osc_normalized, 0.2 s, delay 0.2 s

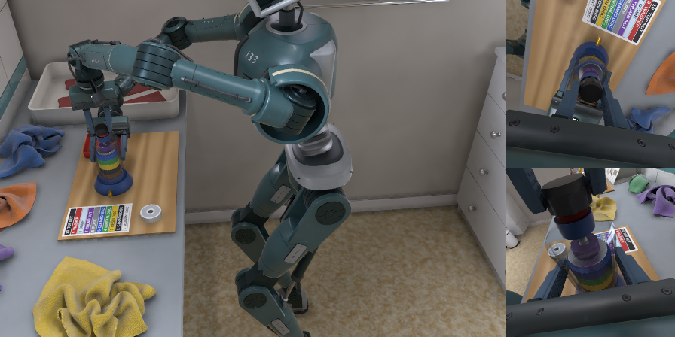R 520 27 110, 0 94 -35, 100 0 0, 70. L 521 26 206, 0 0 -100, 99 14 0, 34. Base. Camera 212 1245 1003, -6 -78 -62, -100 9 -2

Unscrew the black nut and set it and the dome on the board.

[0.000, 0.000, 0.000, 0.000, 0.000, 0.000, -0.14, 0.000, 0.000, 0.000, -0.008, -0.006, -0.640, 0.18, 0.000, 0.000, 0.000]
